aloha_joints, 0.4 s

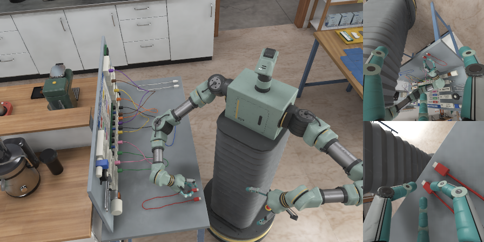R joints 49 35 -70 77 -110 105 -138, 389 -137 42, -52 47 -71, 53 -47 -71, 32, tips 0 -24 146, 21 12 146, -21 12 147. L joints 96 71 -97 122 -88 76 52, 383 231 285, -2 -53 -85, 88 39 -27, 142, tips 0 82 147, 71 -41 147, -71 -41 147. Torso joints 482. Base. Camera 1040 354 1491, -52 -43 -74, -61 79 -4
[1.679, 1.242, -1.700, 2.137, -1.530, 1.322, 0.907, 1.00, 0.000, 0.082, 0.147, 0.071, -0.041, 0.147, -0.071, -0.041, 0.147, 0.853, 0.604, -1.221, 1.338, -1.920, 1.833, -2.409, 0.22, 0.000, -0.024, 0.146, 0.021, 0.012, 0.146, -0.021, 0.012, 0.147, 0.482, 0.000, 0.000, 0.000]

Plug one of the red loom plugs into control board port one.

[1.679, 1.242, -1.700, 2.136, -1.530, 1.322, 0.907, 1.00, 0.000, 0.082, 0.147, 0.071, -0.041, 0.147, -0.071, -0.041, 0.147, 0.813, 0.576, -1.212, 1.296, -1.944, 1.813, -2.434, 0.23, 0.000, -0.024, 0.146, 0.021, 0.012, 0.146, -0.021, 0.012, 0.147, 0.482, 0.000, 0.000, 0.000]
